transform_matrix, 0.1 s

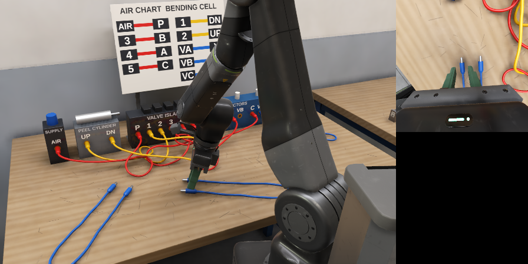R 377 217 44, 3 26 -97, 99 -12 0, 28. Base. Camera -433 259 642, 88 -6 -48, -6 -100 2
matrix: 0.114 0.993 0.027 0.377 0.958 -0.117 0.261 0.217 0.262 -0.004 -0.965 0.044; gripper: 0.028
base: 0.000 0.000 0.000

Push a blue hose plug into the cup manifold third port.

matrix: 0.115 0.993 0.026 0.378 0.958 -0.117 0.260 0.217 0.261 -0.005 -0.965 0.018; gripper: 0.000
